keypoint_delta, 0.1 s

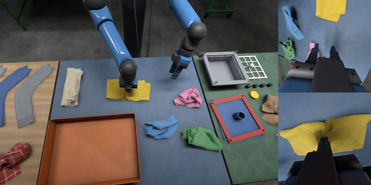R -22 684 305, 0 100 0, -100 0 4, 3. L 216 571 353, -18 93 -33, 2 34 94, 41. Base. Camera 704, 5 92 39, 100 -6 0

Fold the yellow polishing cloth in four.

R500504500505500499496500500 L500500500 B500500500
